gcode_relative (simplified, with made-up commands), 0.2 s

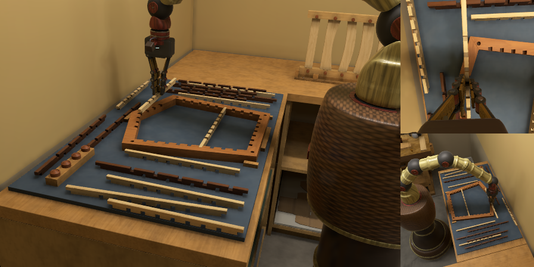R 738 -115 95, 1 0 -100, -100 -8 -1, 9. Base. Camera 181 1062 537, 29 -86 -42, -94 -34 4

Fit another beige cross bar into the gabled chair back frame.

G91 G1 X-52.2 Y28.8 Z-0.2 A0.0 B0.0 C0.0 S0.2
